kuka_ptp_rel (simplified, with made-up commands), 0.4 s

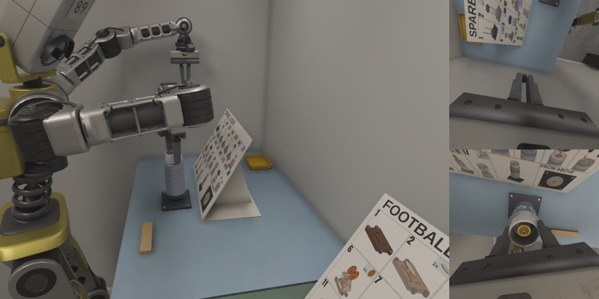R joints 98 16 -95 101 -83 86 82, 388 -2 1033, 0 0 -100, 3 -100 0, 53. L joints 127 25 -123 50 -56 100 -91, 549 262 1233, 0 0 -100, -94 33 0, 10. Torso joints 469. Base. Camera 87 -863 1397, 47 81 -35, 87 -50 1

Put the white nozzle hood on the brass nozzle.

R: PTP_REL {A1 -0.75, A2 -0.12, A3 -0.61, A4 -0.20, A5 -0.78, A6 -0.64, A7 -0.09}
R: GRIP(43.3)
L: PTP_REL {A1 -0.21, A2 -0.24, A3 0.01, A4 -0.61, A5 0.01, A6 0.16, A7 -0.30}
L: GRIP(0.0)
